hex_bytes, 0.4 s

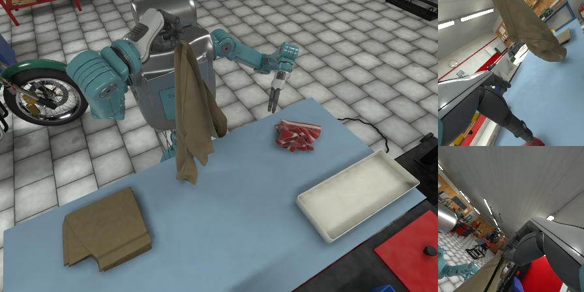R -104 296 537, 52 58 63, 37 -82 44, 0, tips 12 36 124, 21 46 124, 8 49 126. L 214 723 754, -10 94 -32, 27 34 90, 96, tips 15 12 123, 21 -106 124, 4 -106 125. Base. Camera 956, -2 81 59, 100 2 0

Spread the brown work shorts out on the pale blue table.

800800800800800800FFF800800800800800800800800800800800800800800800000800800800800800800800800800800800800
